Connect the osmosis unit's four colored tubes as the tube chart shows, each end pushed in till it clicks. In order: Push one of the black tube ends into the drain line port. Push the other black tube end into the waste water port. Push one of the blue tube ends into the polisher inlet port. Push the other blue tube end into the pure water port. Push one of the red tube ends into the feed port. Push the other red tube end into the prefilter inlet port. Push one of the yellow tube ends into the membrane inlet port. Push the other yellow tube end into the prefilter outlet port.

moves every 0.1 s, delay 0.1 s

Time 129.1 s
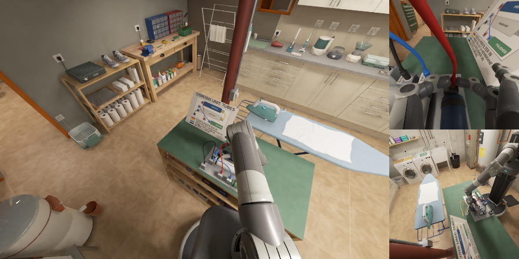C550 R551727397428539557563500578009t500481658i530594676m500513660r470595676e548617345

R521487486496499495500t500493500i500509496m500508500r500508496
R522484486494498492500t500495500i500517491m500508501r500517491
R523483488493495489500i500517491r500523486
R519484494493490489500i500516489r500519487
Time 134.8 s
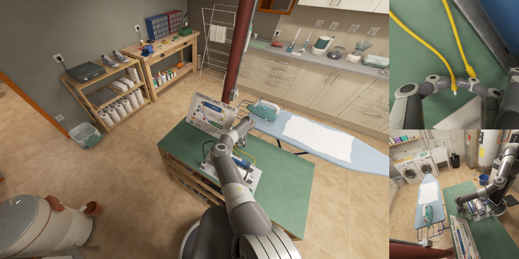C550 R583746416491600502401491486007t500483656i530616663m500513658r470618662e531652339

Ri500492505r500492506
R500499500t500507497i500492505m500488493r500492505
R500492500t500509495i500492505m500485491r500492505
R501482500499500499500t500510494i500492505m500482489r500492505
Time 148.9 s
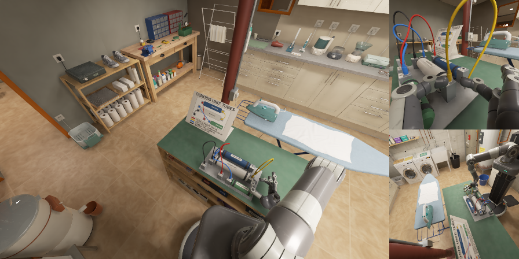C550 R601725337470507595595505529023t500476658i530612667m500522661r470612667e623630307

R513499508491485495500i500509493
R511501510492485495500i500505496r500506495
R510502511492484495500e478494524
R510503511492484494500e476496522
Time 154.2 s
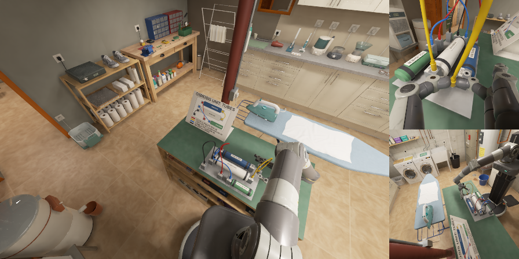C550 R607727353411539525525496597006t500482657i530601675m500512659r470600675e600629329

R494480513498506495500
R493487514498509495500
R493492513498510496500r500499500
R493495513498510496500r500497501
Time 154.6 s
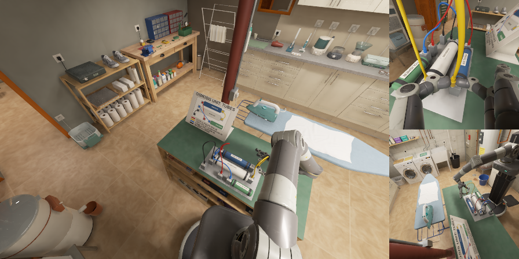C550 R605718359417546531534497594006t500482657i530603673m500512659r470601674e592617334

R492501510498507496500
R493505508499504497500r500496501
R496505504
hold
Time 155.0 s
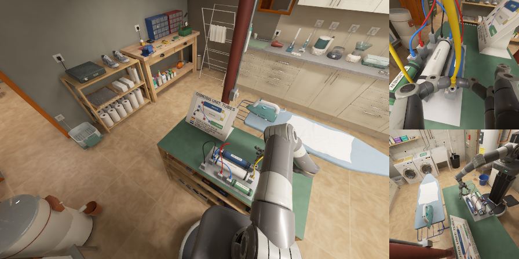C550 R602718364423551539544497590006t500482657i530603673m500512659r470597675e585613337

hold
R499500500
hold
hold
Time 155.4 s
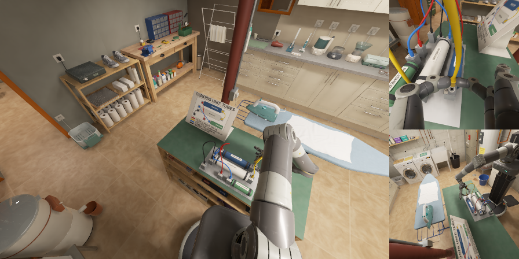C550 R601719364423551539544497590006t500482657i530603673m500512659r470595676e584613337

hold
R500506500
R499511500
R499510500
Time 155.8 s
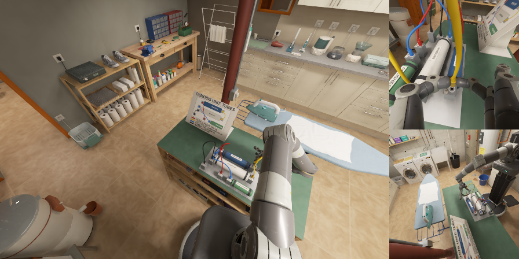C550 R601720364423551539544497590006t500482657i530603673m500512659r470595676e585614338

R500506501
R500504500
R500504500
R500504500
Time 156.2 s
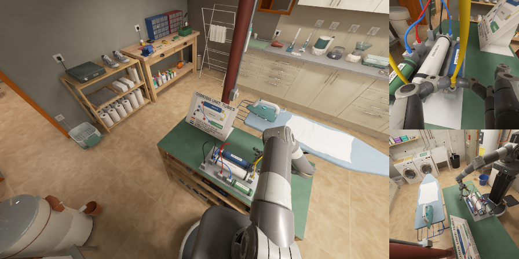C550 R601723364423551539544497590006t500482657i530603673m500512659r470595676e585617337

R500504500
R500504500
R500505500
hold
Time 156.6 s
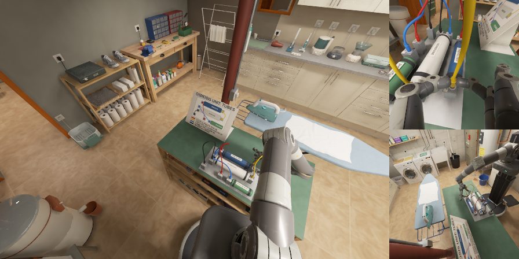C550 R601725364423551539544497590006t500482657i530603673m500512659r470595676e585618337

hold
hold
R500504500
R500507500
R499508500
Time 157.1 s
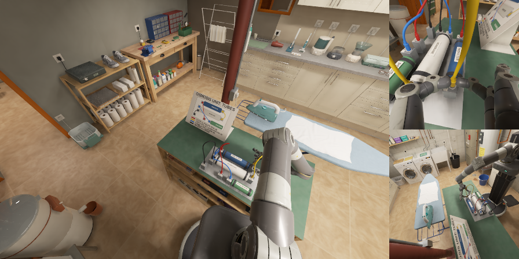C550 R601726364423551539544497590006t500482657i530603673m500512659r470595676e586619337

R499509500
R500510500
R500510501
hold
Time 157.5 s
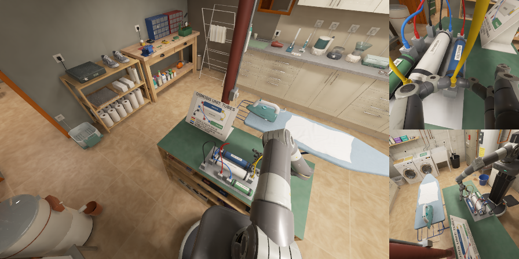C549 R601728365423551539544496590006t500482656i530603673m500512659r470595676e586621337

hold
R500505500t500511494i500504498m500481489r500499501
R500501500t500504498i500501499m500493497r500500501
R505498498t500499500i500501500m500500501r500500499
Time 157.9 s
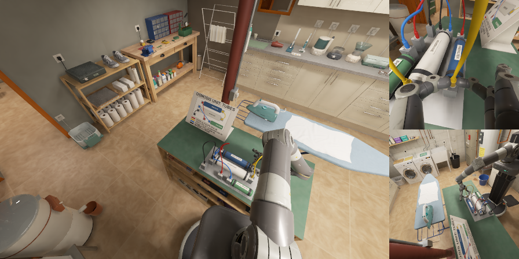C549 R601728364424551539544497590007t500482656i530604673m500512659r470595676e586621337

R511495494500500499500t500498500i500499501m500502500r500500499e503499500
R518488491499501497500t500497499m500503499
R522483489497501495500t500494500i500503498m500508500r500506497
R527479487496502493500t500495501i500512492m500508501r500513494
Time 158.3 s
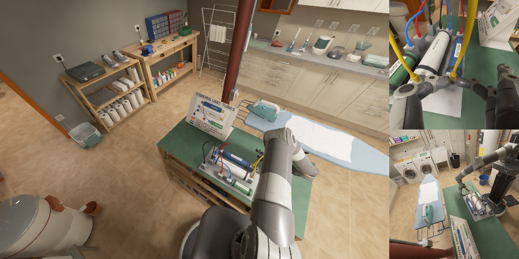C550 R607724361426554539545496589011t500480656i530604673m500514659r470595675e587619337

R529476486496503492500i500515489m500507501r500521489
R528475486497502494500i500515489r500517490e499484499
R526476487497501496500i500510492r500516488e503486497
R522480489498501497500i500509492r500510492e508487495
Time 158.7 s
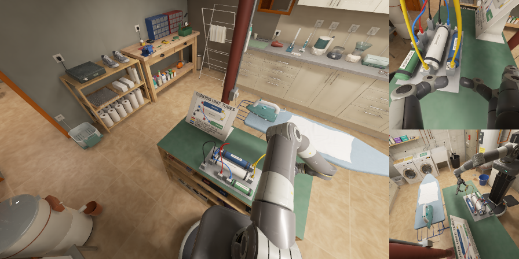C550 R619714355433564538547497588023t500476657i530617664m500522660r470615665e587611336

R517484491i500505496r500508494e507489495
R509491494i500503497r500504497
hold
hold
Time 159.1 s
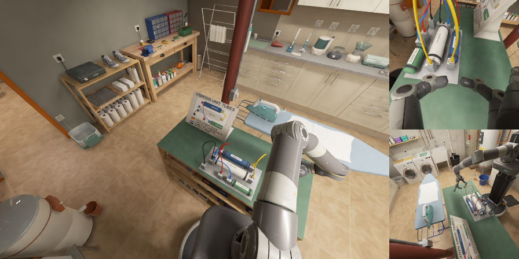C550 R625709352435565538548497588024t500475657i530623658m500522660r470624657e590607334

Ri500501499r500502498
hold
hold
hold
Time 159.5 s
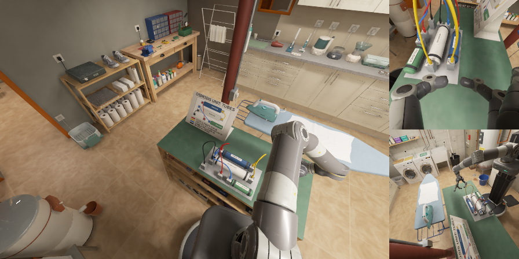C550 R625709352435565538548497588024t500475658i530624657m500522660r470622659e590607334

hold
hold
hold
hold
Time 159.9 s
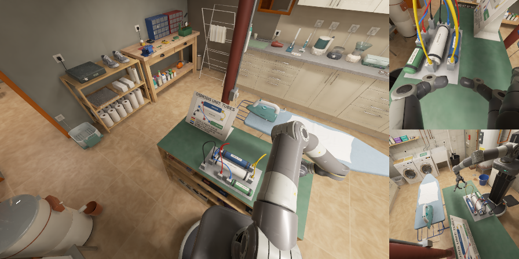C550 R625709352435565538548497588024t500475658i530624657m500522660r470622659e590607334

done
